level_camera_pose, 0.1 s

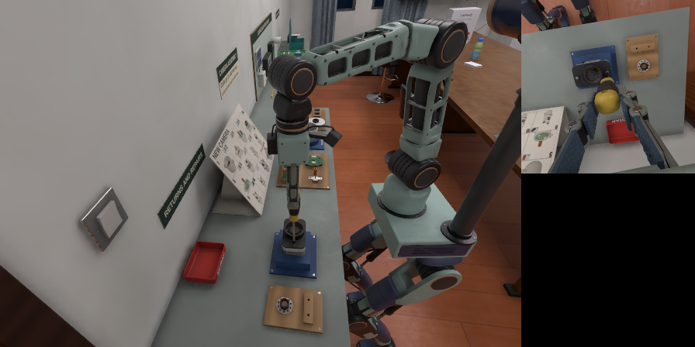R 44 435 469, 0 100 0, -4 0 -100, 31. Base. Camera 731, -4 61 79, 100 7 0
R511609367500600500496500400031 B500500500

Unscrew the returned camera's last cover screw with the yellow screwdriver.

R511609367500600500544500410000
